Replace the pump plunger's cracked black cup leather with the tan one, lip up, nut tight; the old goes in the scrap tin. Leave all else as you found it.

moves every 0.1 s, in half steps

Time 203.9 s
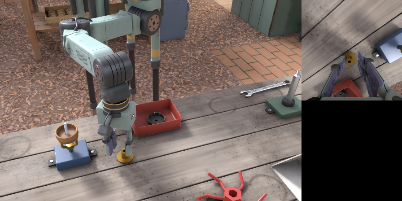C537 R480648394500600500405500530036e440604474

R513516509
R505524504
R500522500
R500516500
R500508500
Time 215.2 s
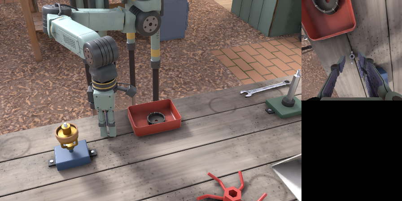C537 R469651419500600500502500400036e421600495

R500528500
R500518500
R500512500
hold
hold
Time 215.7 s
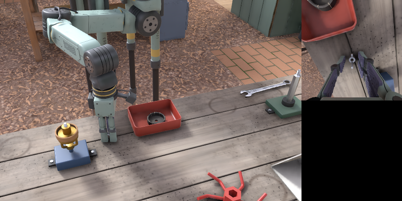C537 R469656419500600500501500400036e420603495

hold
R500500500499500502464
hold
R500500500500500500500
hold
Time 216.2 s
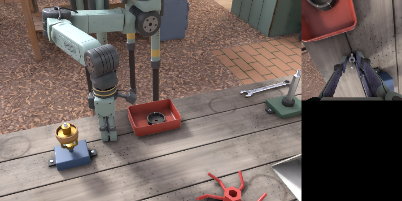C537 R469656419500600500501500400021e420602495

hold
hold
hold
hold
hold
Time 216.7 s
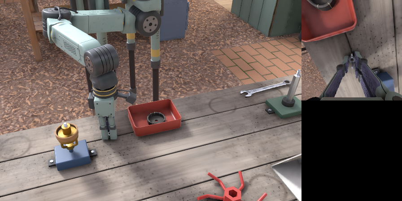C537 R469656419500600500501500400014e420603495

hold
R500492500
R500478500
R496454495
R488428486500496500500
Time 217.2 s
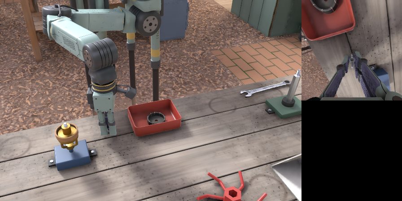C537 R468650418500600500501500400014e421601495

R473410476500492500500
R460404464500488500500
R453410456500488500500
R447416450499488502500
R447428450499488502500
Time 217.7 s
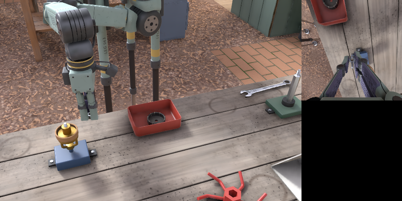C537 R457627408501600500511500401014e427591491

R451440452499488502500
R452456453499490502500
R456472458499492502500
R465490467
R473506476
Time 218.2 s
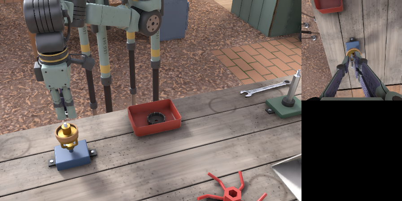C537 R447619398501600500518500402014e437588483

R484518484499498502500
R491520491
R498514499
hold
R500500500
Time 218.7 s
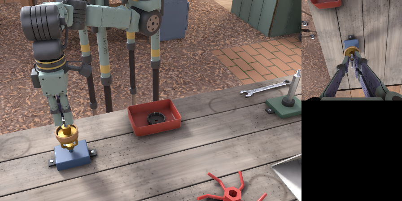C537 R445622396500600500519500402014e437589482

hold
hold
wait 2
R500502500
R500506500
R500508500
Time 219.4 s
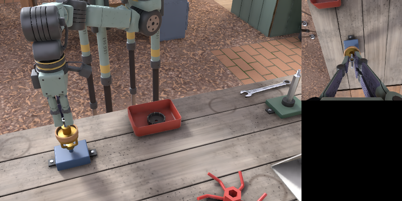C537 R445622396500600500519500402014e437589482

R500510500
R500508500
R500508500
R500498500
hold
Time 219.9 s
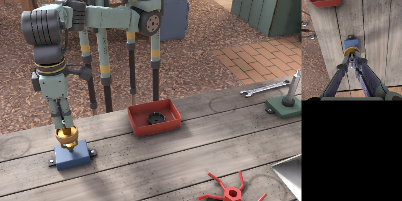C537 R445624396500600500519500402014e436590482

hold
hold
hold
R500498500
hold
R500504500
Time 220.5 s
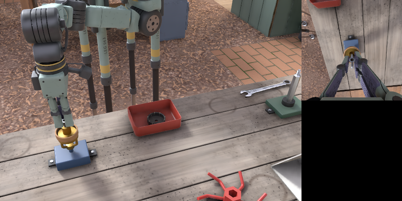C537 R445623396500600500519500402014e436590482

R500504500
R500506500
R500504500
R500504500
R500504500
R500506500
hold
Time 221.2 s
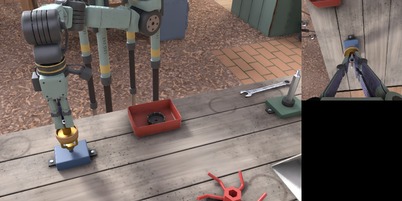C537 R445624396500600500519500402014e436590482

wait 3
R500504497
R498504499
R499504502
hold
R500506503
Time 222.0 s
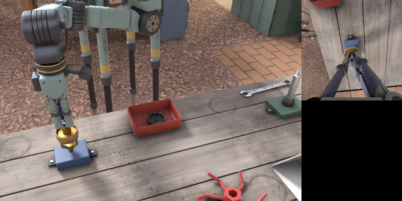C537 R445624396500600500519500402014e436590482

R503504500
hold
hold
R504506498
R502504497
hold
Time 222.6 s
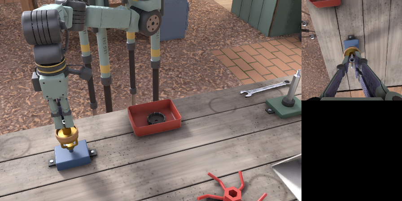C537 R445624396500600500519500402014e436590482

R502504494
R501506496
hold
R500504497
R498506499
hold
R499506502
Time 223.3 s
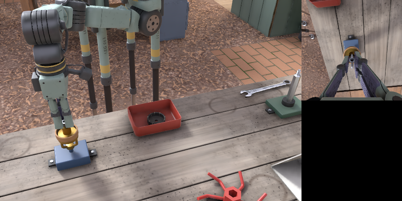C537 R445624396500600500519500402014e436590482

R499504502
hold
R499506502
hold
R499504502
R498504503
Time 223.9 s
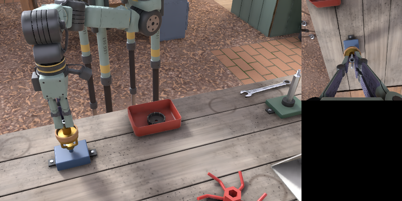C537 R445624396500600499519499402014e436590482

R499504504
R500504507
R503506507
R500500500500500500500
hold
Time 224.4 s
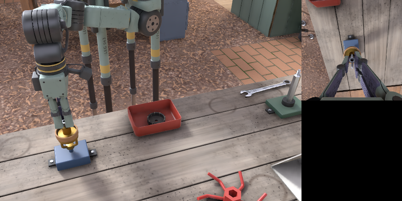C537 R445624396500600499519499402014e435590483

hold
hold
hold
R500500500503512500500
R500498500503526500500
R500498500503546500500
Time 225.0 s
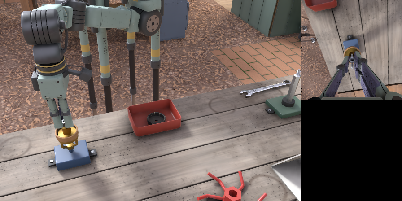C537 R445624396500600500507500400014e436590482

R500500500502566501500
R501500498500590500500
R500500500499606502500
R500500500499614502500
R500500500500618500500
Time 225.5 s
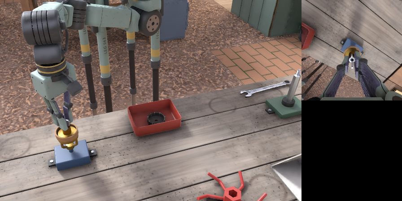C537 R445624396500600500430500429014e437589482

R500500500500618500500
R501500498499620502500
R500500500499616502500
R498500499499616502500
R498500499500618500500
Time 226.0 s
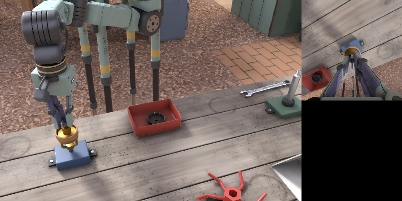C537 R445624396500600500403500524014e437587483

R498500499502620501500
R498500499502620501500
R498500499499618502500
R498500499499618502500
R497500500500618503500
